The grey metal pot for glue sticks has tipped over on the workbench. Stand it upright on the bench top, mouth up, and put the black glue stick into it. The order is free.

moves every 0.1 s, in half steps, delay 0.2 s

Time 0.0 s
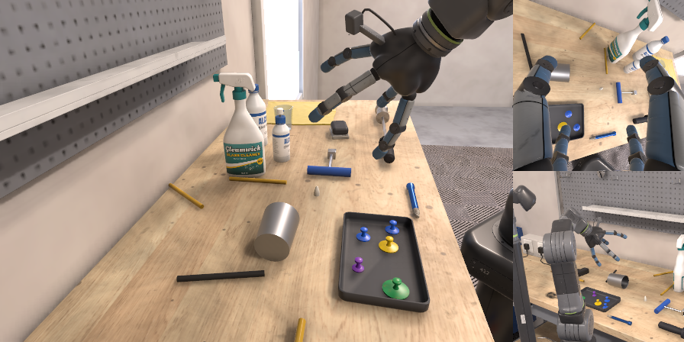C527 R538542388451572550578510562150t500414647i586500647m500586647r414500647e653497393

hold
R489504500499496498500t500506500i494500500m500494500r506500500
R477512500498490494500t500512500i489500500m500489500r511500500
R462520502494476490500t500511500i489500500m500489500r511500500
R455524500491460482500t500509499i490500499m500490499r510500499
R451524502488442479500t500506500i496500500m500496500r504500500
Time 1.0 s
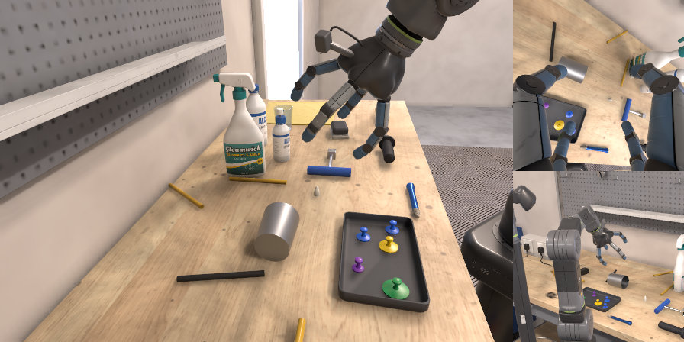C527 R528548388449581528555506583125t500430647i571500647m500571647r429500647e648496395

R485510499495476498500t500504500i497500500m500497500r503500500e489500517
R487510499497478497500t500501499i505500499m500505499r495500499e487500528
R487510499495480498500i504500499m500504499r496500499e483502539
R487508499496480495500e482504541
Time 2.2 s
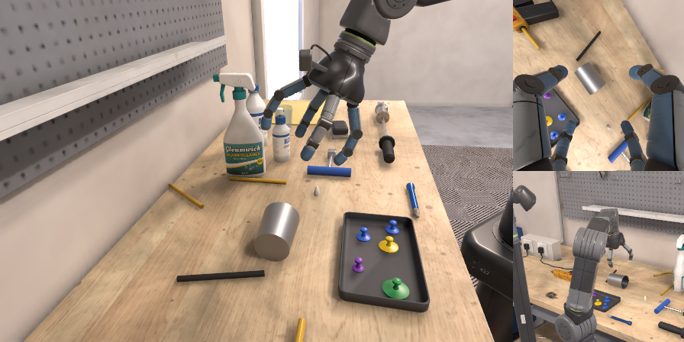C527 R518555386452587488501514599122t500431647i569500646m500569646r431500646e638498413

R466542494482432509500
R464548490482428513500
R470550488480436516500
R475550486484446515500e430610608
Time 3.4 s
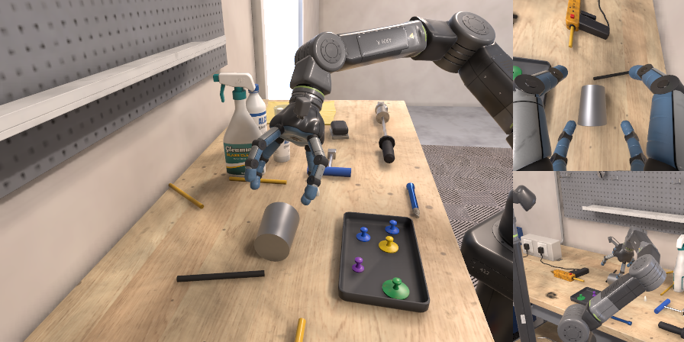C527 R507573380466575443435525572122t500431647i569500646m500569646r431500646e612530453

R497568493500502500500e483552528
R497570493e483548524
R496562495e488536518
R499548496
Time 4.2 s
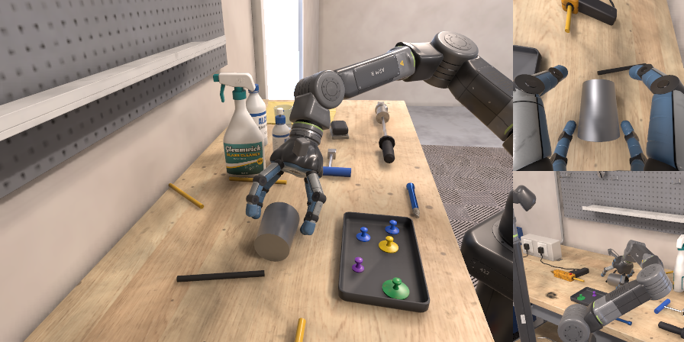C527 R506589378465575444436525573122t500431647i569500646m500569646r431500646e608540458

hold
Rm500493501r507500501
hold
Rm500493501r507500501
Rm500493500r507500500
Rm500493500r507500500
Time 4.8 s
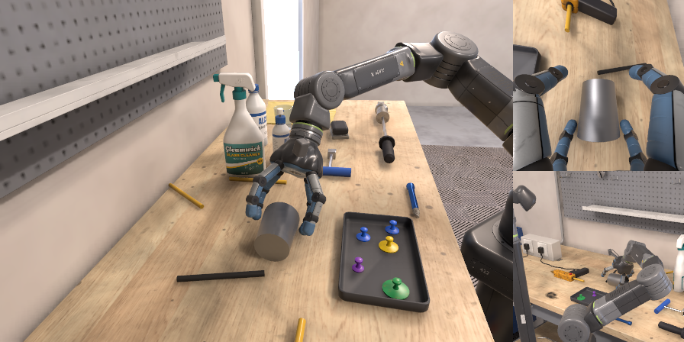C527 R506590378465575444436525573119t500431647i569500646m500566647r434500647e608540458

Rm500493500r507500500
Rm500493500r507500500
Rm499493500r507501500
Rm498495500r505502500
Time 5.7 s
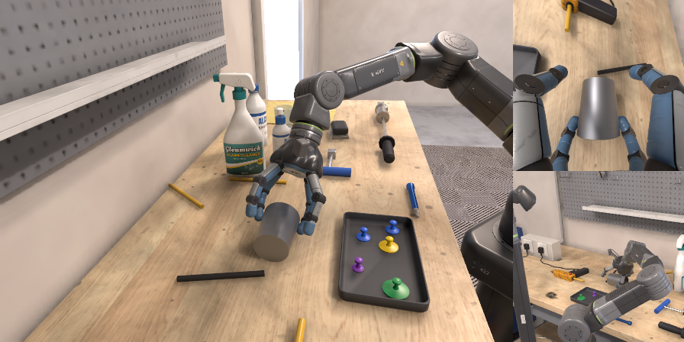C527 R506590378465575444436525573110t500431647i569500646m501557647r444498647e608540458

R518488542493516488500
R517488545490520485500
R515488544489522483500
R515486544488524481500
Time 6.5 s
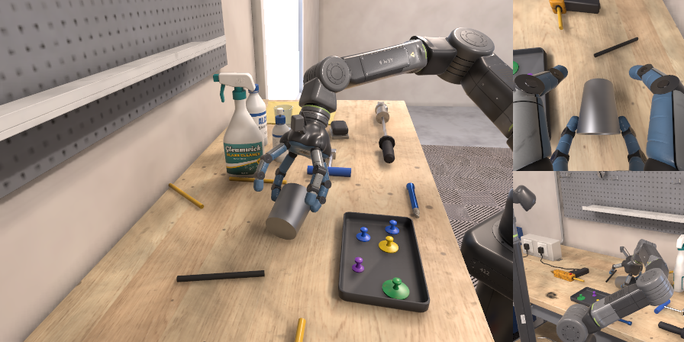C527 R512585393465575444458541581110t500431647i569500646m501557647r444498647e619539461

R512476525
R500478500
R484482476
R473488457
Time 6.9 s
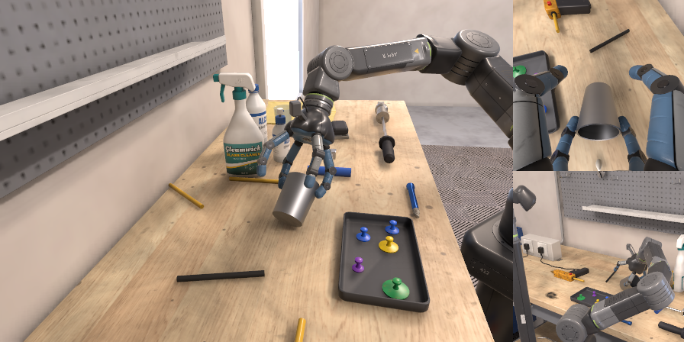C527 R515582399465575444467546582110t500431647i569500646m501557647r444498647e623540463

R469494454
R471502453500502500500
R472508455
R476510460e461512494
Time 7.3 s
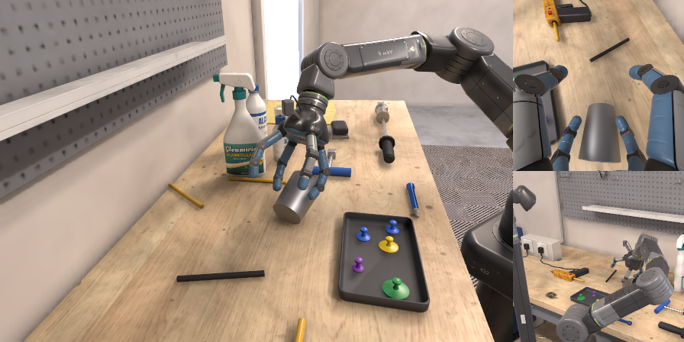C527 R510580392465575444467546582107t500431647i569500646m499553647r447501647e618538461

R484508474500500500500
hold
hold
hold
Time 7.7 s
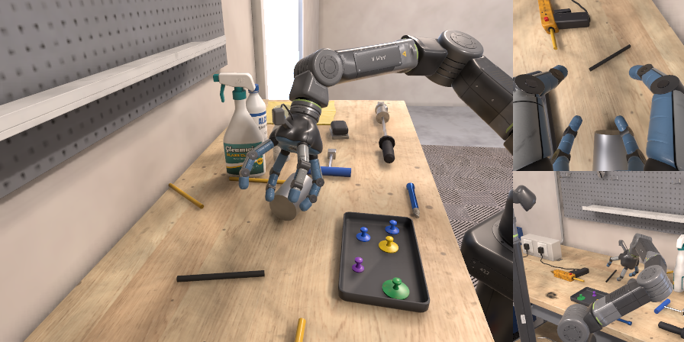C527 R506581386465575444468546583106t500431647i569500646m499553647r447501647e612539459

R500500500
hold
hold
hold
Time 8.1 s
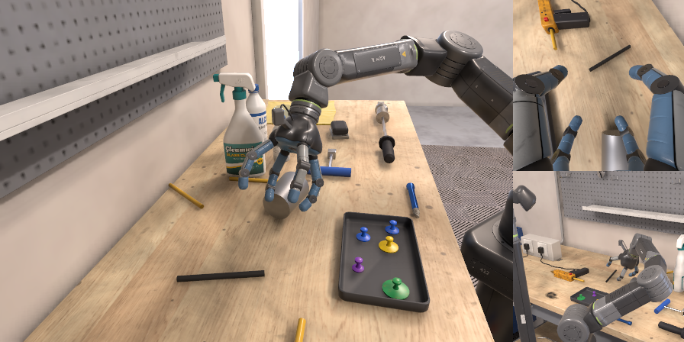C527 R506581386465575444468546583106t500431647i569500646m499553647r447501647e612539459

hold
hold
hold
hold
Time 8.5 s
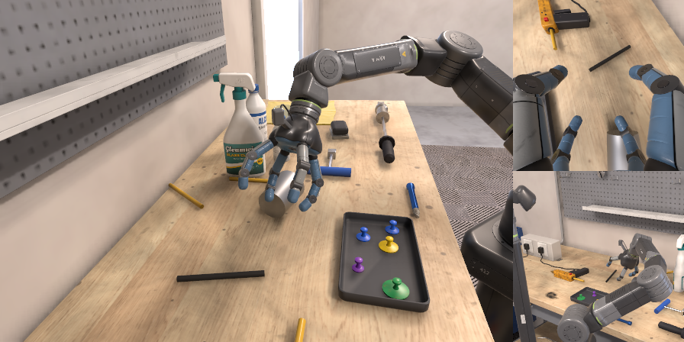C527 R506581386465575444468546583106t500431647i569500646m499553647r447501647e612539459

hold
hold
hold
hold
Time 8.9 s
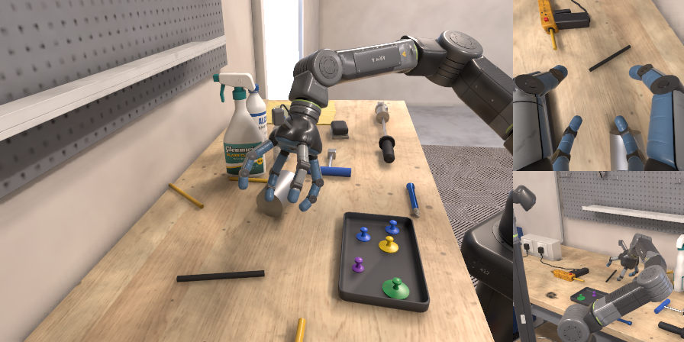C527 R506581386465575444468546583106t500431647i569500646m499553647r447501647e612539459

R500482511t500508500i493500500m501509499r491499499
R501466525t500502500i498500500m501514499r486499499
R503454548503498503500t500499500i501500500m501515499r485499499
R505460564506496504500
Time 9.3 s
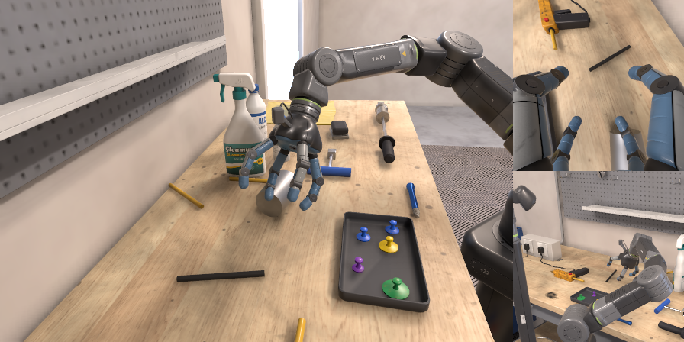C527 R506580387465575444468546583106t500435647i566500646m500556647r444500647e612539459

R504472578508494505500r495500500
R504486584508494505500t500499500m500502500
R504494582508496505500
R505498575506496504500e520508512
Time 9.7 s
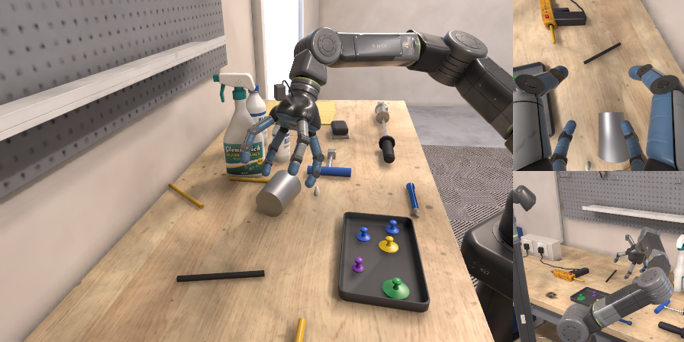C527 R507573398464576446465542583121t500432647i568500647m500568646r431500647e615540461

R504500565505498502500
R502502551
R501500530
R501500513
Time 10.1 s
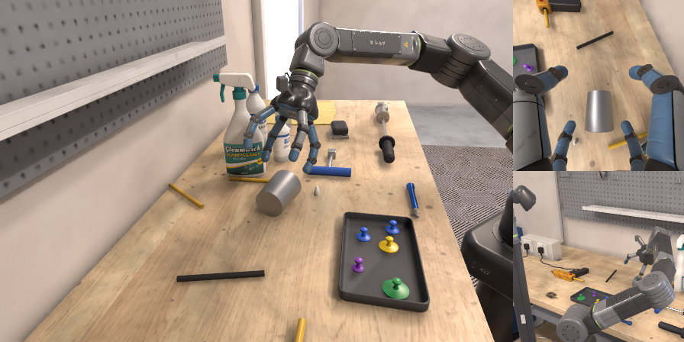C527 R508573412463577448462538584122t500431647i568500647m500569646r431500647e619542463

hold
hold
hold
R499524496
R495548493
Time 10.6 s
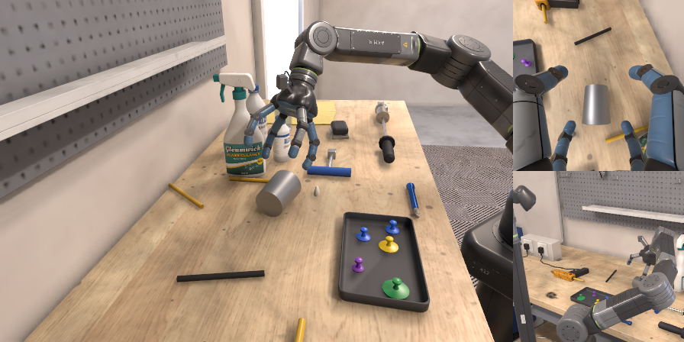C527 R508573414463578449462538584122t500431647i568500647m500569646r431500647e619542463

R495570491
R495572491
R497564493
R499552496
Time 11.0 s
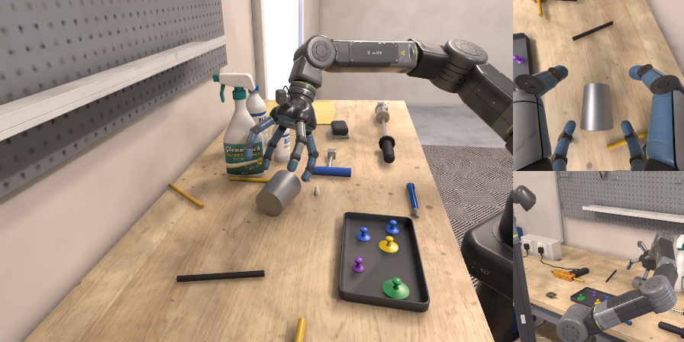C527 R507581413463578448462538584122t500431647i568500647m500569646r431500647e619545464

R499530498
R500514500
hold
hold
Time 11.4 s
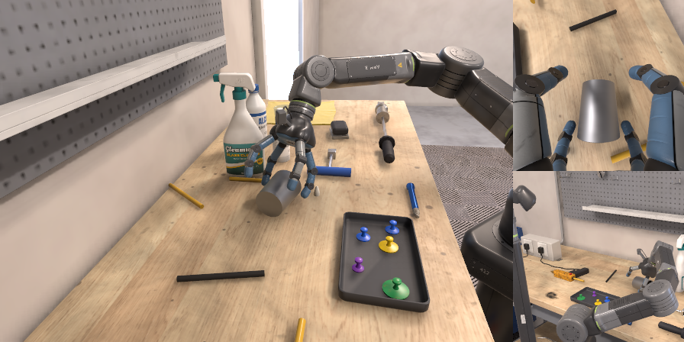C527 R507589413463578449462538584122t500431647i568500647m500569646r431500647e619549466

hold
Rm500493501r507500501
hold
Rm500493501r507500501
Rm500493500r507500500
Rm500493500r507500500
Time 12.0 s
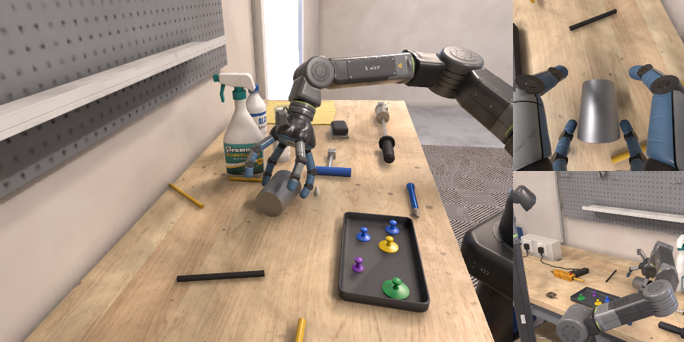C527 R507590412463578449462538584117t500431647i568500647m500565647r435500647e619549466

Rm500493500r507500500
Rm500493500r507500500
Rm500493500r507501500
Rm499494500
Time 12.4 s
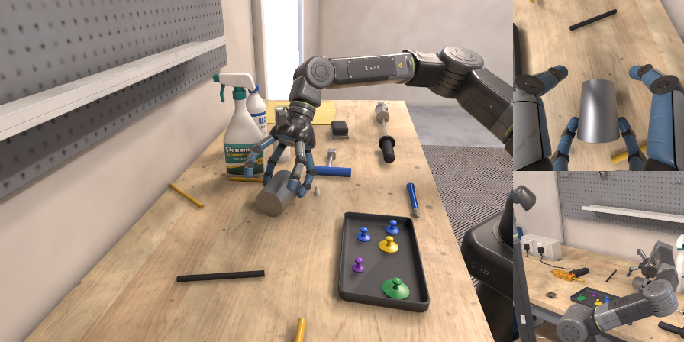C527 R507590412463578449462538584111t500431647i568500647m500558647r442500647e619549466

Rm498496500r504502500
Rm497497500
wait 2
R504490509497504497500e507490497
R508478521495508493500
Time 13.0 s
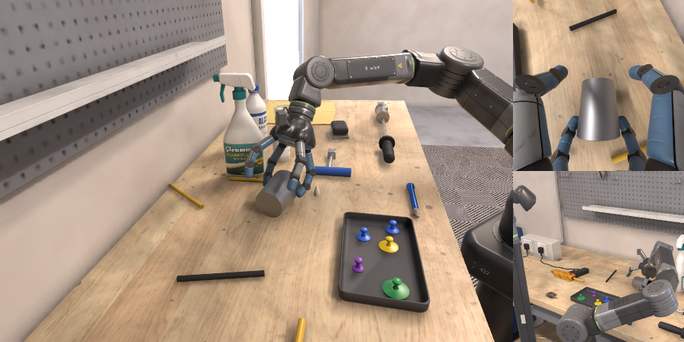C527 R507590412463578449462538584109t500431647i568500647m502556647r444499648e619549466

R508468527494514490500
R506462521491518488500
R494464502
R482468481
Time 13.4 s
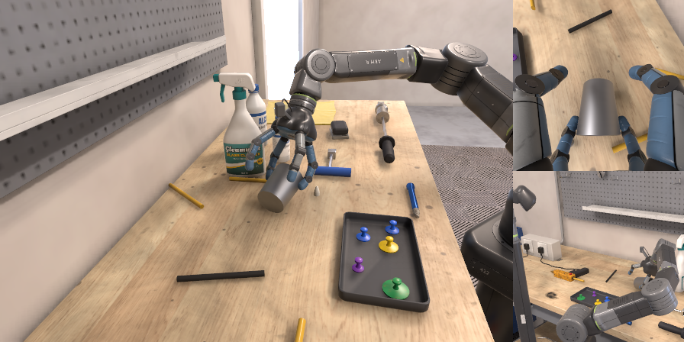C527 R508586416464578448469542585109t500431647i568500647m501556647r444499648e620547465

R470480460
R467488453
R466498451
R466506451
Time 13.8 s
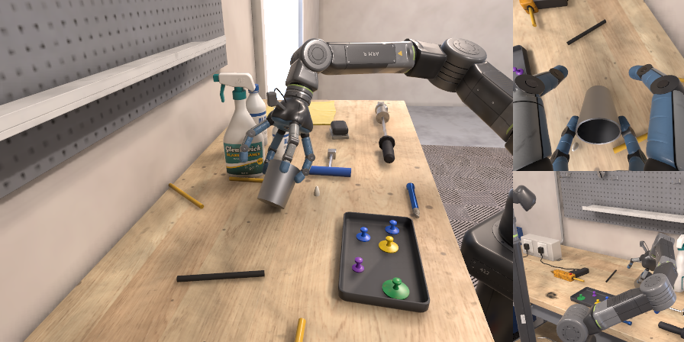C527 R505581412464577448474545585109t500431647i568500647m501556647r444498648e618544464

R469512458
R474514465
R486510480
R494506490
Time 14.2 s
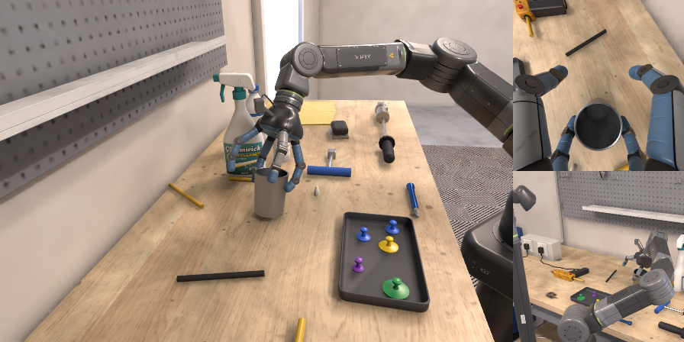C527 R499581405464577448473545585108t500431647i568500647m501555647r445498648e610543461

hold
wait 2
Rm500507500r493500500
hold
Rm500507500r493500500
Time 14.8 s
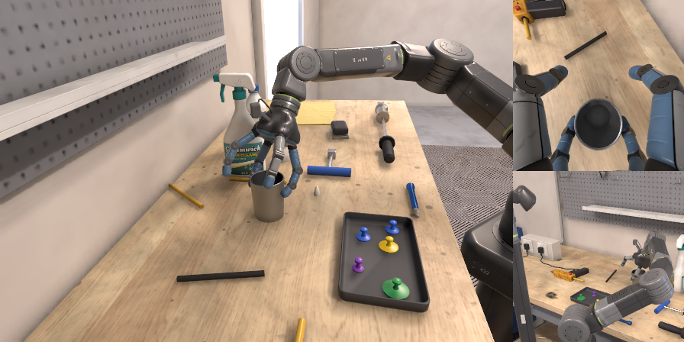C527 R498582402464577448473545585108t500431647i568500647m501555647r444498648e608544460

Rm500507499r493500499
Rm499507499r493501499
Rm499507499r493501499
hold
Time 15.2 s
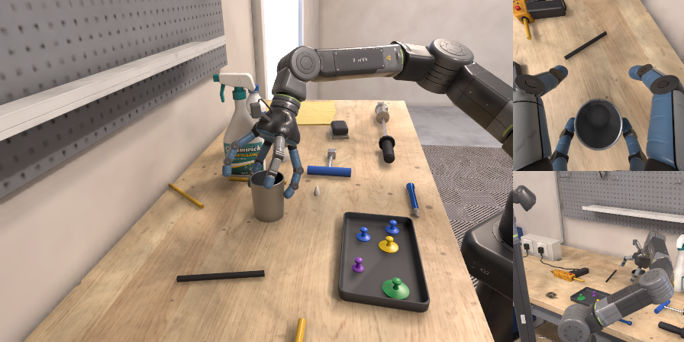C527 R498582402463577448473545585116t500431647i568500647m501563647r437498648e608544460

Rm499504500r496501500
Rr497501500
Rm500503500r497501500
hold
Rm500501500
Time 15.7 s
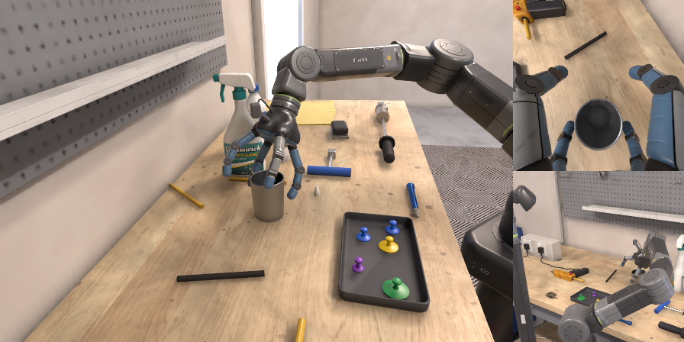C527 R498582402463577448473545585125t500431647i568500647m500572647r428500647e608544460

hold
R500496500t500503500i497500500m500497500r502500500
R501480502t500508500i491500500m500492500r508500500e502486493
R501462502t500511500i488500500m500488500r511500500
R500446496502504499500i488500500m500488500r512500500
R499444485501508497500t500505500i488500500m500488500r512500500
R496450472501514497500t500503500i488500500m500488500r512500500
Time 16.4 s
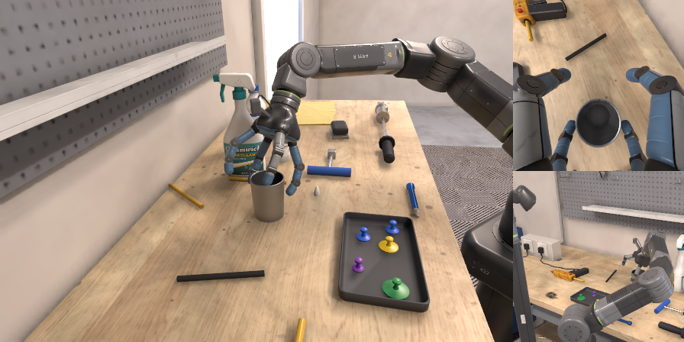C527 R498579402463577448473545585111t500438647i561500646m500565647r434500647e608542459

R491464461501520497500t500504500i488500500m500501500r512500500
R487478449504528499500t500506500i488500500r512500500
R485490439504536499500t500507500i488500500r512500500
R482502432504540499500t500511500i488500500r512500500e501430442
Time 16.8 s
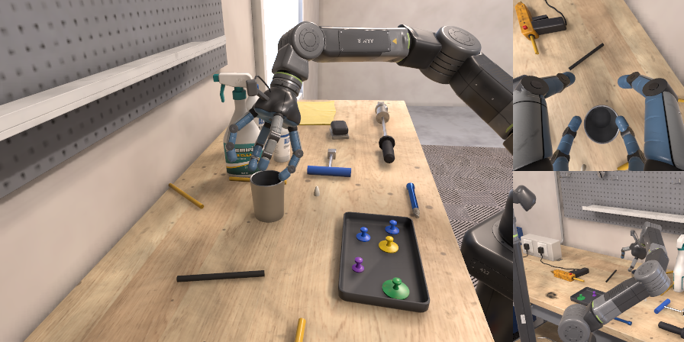C527 R497571398461578452481544587093t500444647i547500647m500553647r448500647e608536455

R484510429502542499500t500512500i488500500r512500500e499428432
R482518430502542499500t500512500i495500500r513500500e497428424
R482526432500542500500t500512500i495500500r506500500
R483534434501542502500t500512500i497500500r506500500
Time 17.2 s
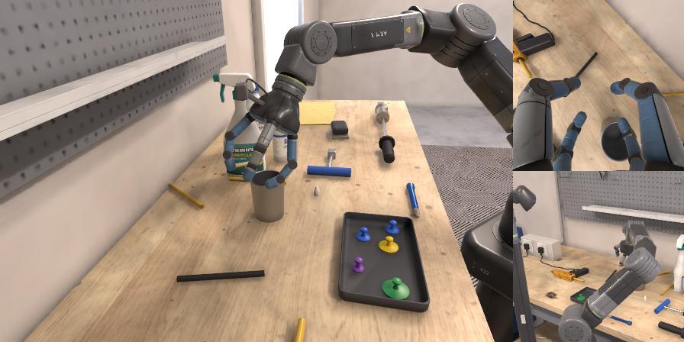C527 R494570387452580464502542591088t500456647i534500647m500559647r462500647e608524445

R484540436500542504500t500503499i494500498m500493500r505500498
R486544441500542504500t500509497i483500494m500479498r518500494
R486548447498542505500t500503500i499500500m500496500r502500500
R490548457498538507500m500496500
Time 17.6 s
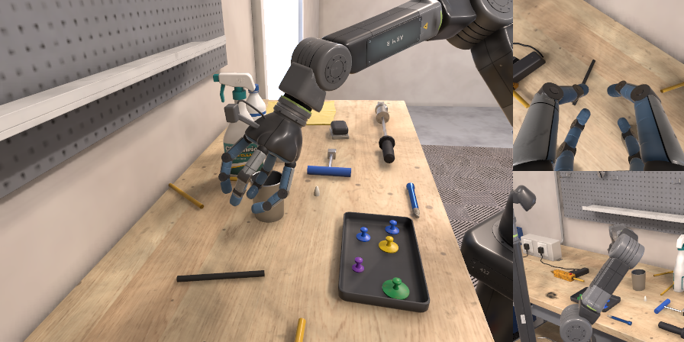C527 R490576375444580478525542587074t500469647i529500646m500558647r470500647e606513430

R492544462498534507500i508500503m500497501r493500503
R494542468498528507500m500488500
R494540472498522505500m500488500e481494445
R495540476500514504500m500488500e479502461
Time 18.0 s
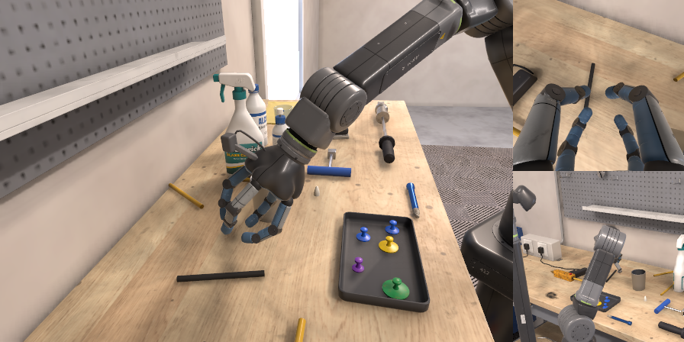C527 R488584367437577491544544578061t500472646i526500646m500549647r474500646e604507414

R494536479501508502500m500488500e476510481
R495532481t500507498i490500497m500491498r509500497e473514497
R496526484500502500500t500515494i480500491m500483493r520500491e476514505
R498516490t500499500i502500500m500497500r498500500
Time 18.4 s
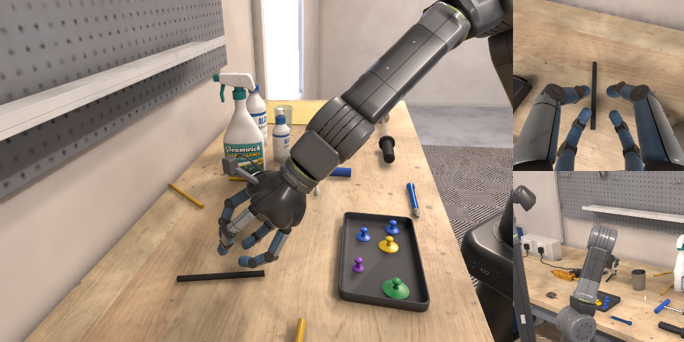C527 R487592362435576498551546573046t500472647i528500646m500534647r473500647e600507406

R499508496
hold
Ri506500502
Ri502500501r498500501
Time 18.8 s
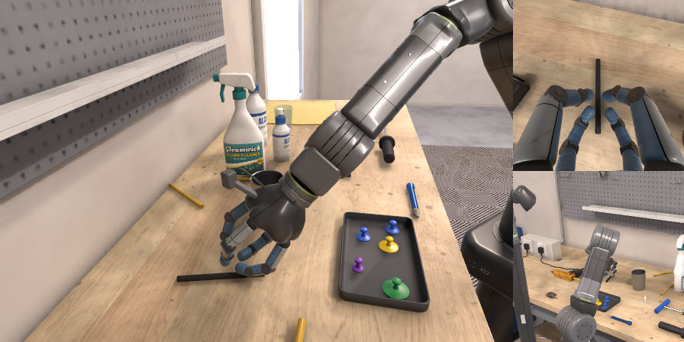C527 R486595360435576498551546572034t500476645i522500644m500526645r478500645e597509407

R502502499t500502501i499500501m500498501r502500501
R506510498t500508500i493500500m500496500r504500500
R507520497t500505500i495500500m500495500r505500500e495504504
R508528499t500505500i495500500m500494500r506500500e490508508
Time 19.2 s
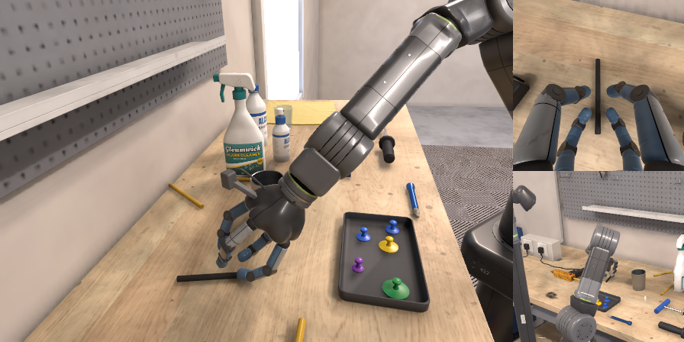C527 R486595360435576498551546572038t500473647i528500647m500527647r473500647e597509407

R504530500t500503500i495500500m500495500r505500500e487512511
R502526499t500501500i499500500m500499500r501500500
R500520500t500507497i490500496m500490496r510500496
R500512500t500501500i498500500m500498500r502500500
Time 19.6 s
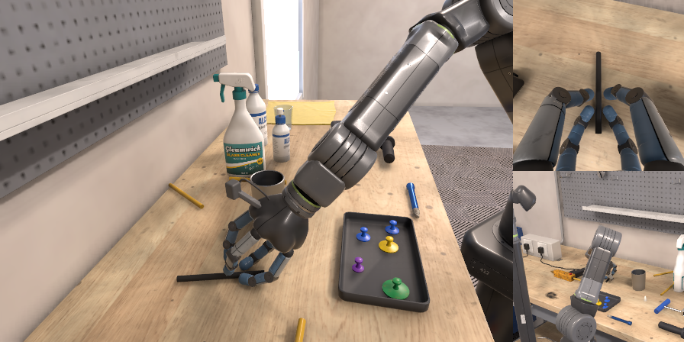C527 R488600360435576498551546572025t500480647i521500647m500521647r479500647e595510408

Rt500505498i492500497m499493497r507501497
R500504500t500509495i486500493m498487493r513501493
Rt500498501i502500501m498503502r496502502
Rm497506504r494502504
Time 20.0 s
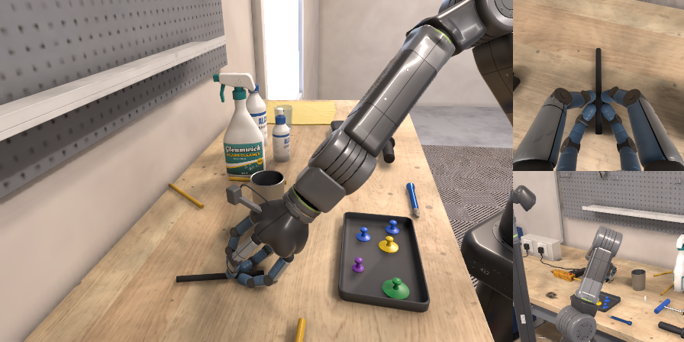C527 R488602360435576498551546572015t500484645i515500645m502515644r485498644e594511408

Rm496508505r492504505
Rr493504504
Rm496507503r493504503
R500508500m496508503r492504503
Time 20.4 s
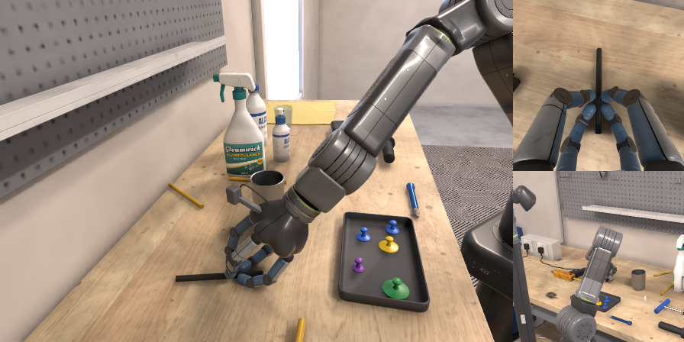C527 R487601360434576498551546572017t500482646i517500646m502515645r485498645e594511408

R500510500r492504503
R503512501m495508503r491504503
Rm495509503
Rr490504503
Rm494510503
Rm494511503r489505504
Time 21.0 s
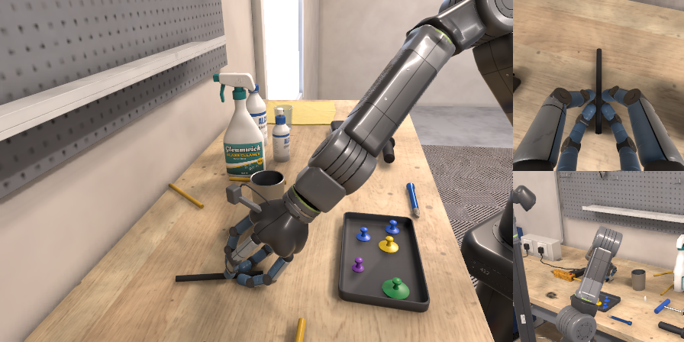C527 R487601360434575498551546572019t500481647i518500646m501516646r484499645e594511408

Rr488505504
R503512501m494512504r488506504
Rm499489495r511501494
Rm499488494r512501494
hold
Rm496495497r506504497
Rm495496498r505504498
hold
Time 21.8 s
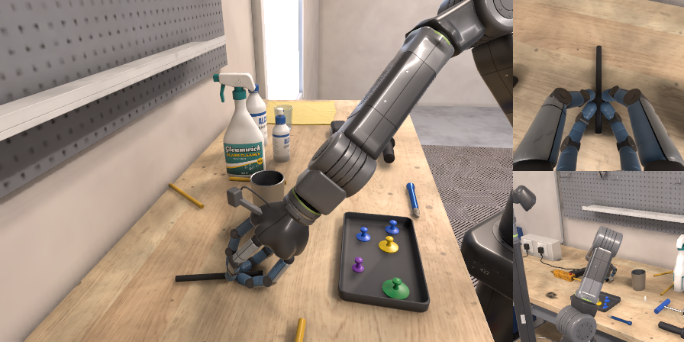C527 R488603360435576498551546572014t500481647i518500646m504511643r489496643e594511408

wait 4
R499484503
R500464506
R500444511506494500500
R501438515515488499500
R501440515529474497500
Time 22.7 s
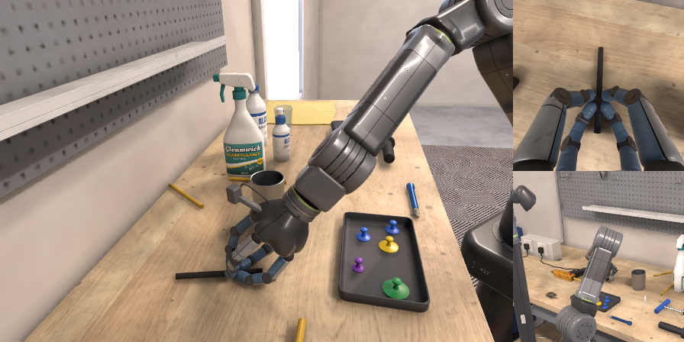C527 R488600361435576498551546572014t500481646i518500646m504512643r489496643e595511409

R502442516544464496500e515492505
R501442519557452493500e510496505
R501440525565444490500e507498506
R503440529570438486500e504500509
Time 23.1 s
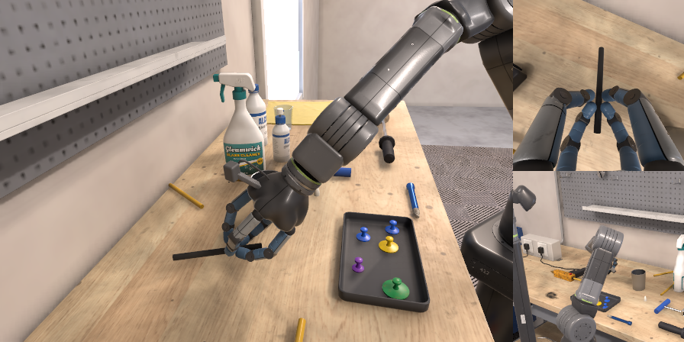C527 R488590363436577501541533585014t500481646i518500646m504512643r489496643e599509411

R502442533571436484500e502502510
R502442533569436480500e499502509
R502442538569434478500e499504509
R502444540568434476500
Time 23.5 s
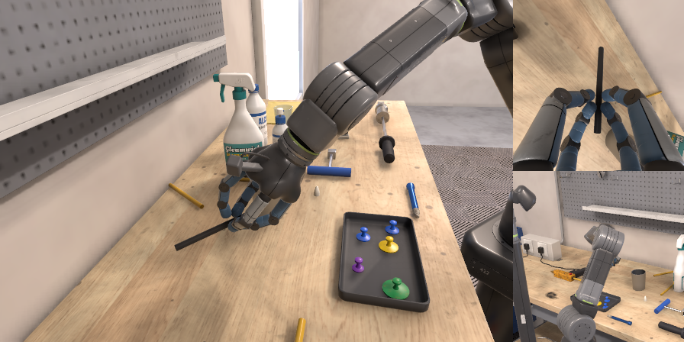C527 R489579369439579511507492599014t500481646i518500646m504512643r489496643e600508412

R503448542567434474500
R504450544565434473500
R505452547564434471500
R504452550562434467500e497502503
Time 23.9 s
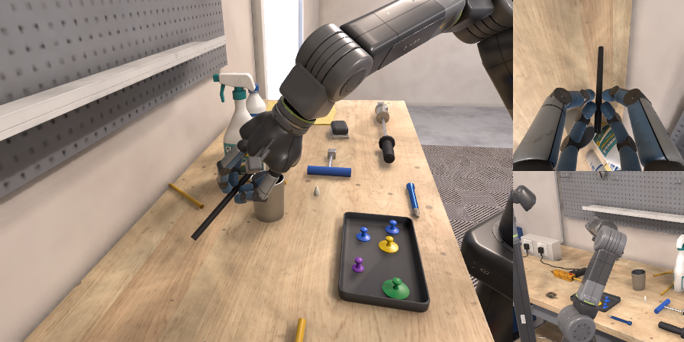C527 R489569376444580521465455582014t500481646i518500646m504512643r489496643e600509414

R504454550562434466500
R504458550559436464500
R503462548555440464500
R503466546547448467500
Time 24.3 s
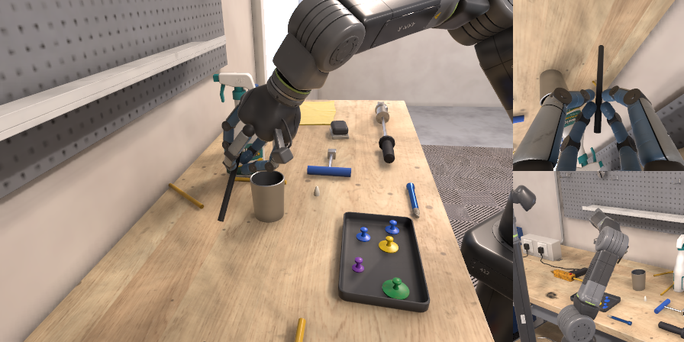C527 R490560385449581530429441538014t500481646i518500646m504512643r489496643e599510415

R504466544537458473500
R505470541525472482500
R504474537515482490500
R503482525509492495500
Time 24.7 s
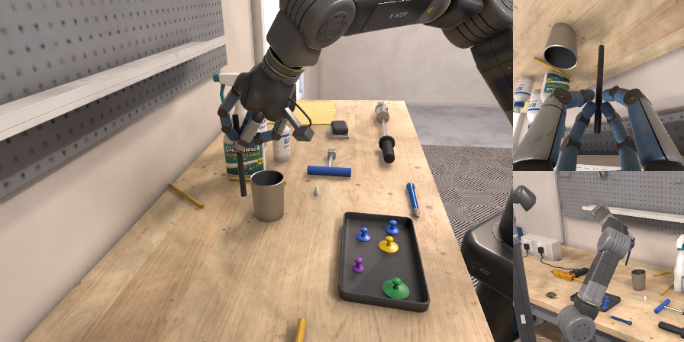C527 R491553394454580538412452494014t500481646i518500646m504512643r489496643e598511417

hold
hold
hold
hold
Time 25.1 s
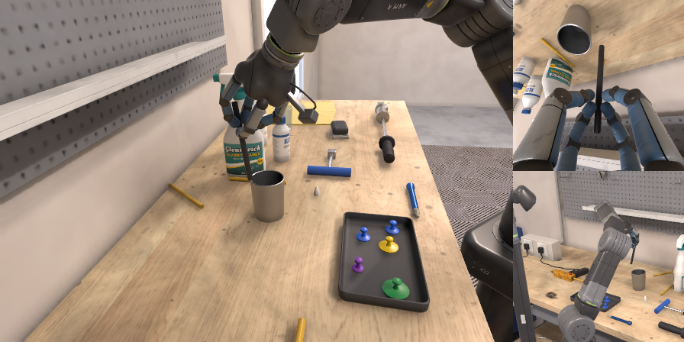C527 R491550399455580540411457484014t500481646i518500646m504512643r489496643e599511418

R509502514
R523504527500498500500e534484510
R535508542501496497500e554480518
R541514544503494497500
R534530538503494497500
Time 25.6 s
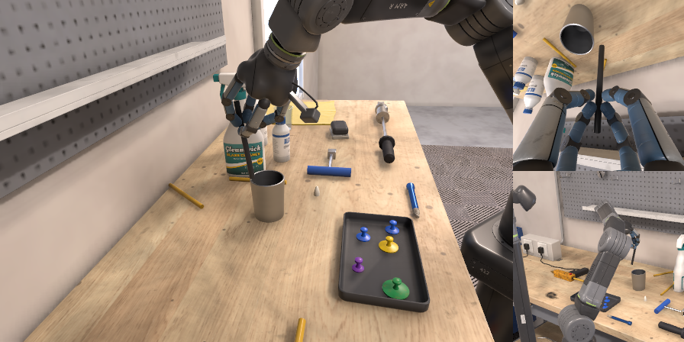C527 R493550401455580540411457484014t500481646i518500646m504512643r489496643e602510419

R523548527503494497500
R509564514503494497500
R502570506
R500572500
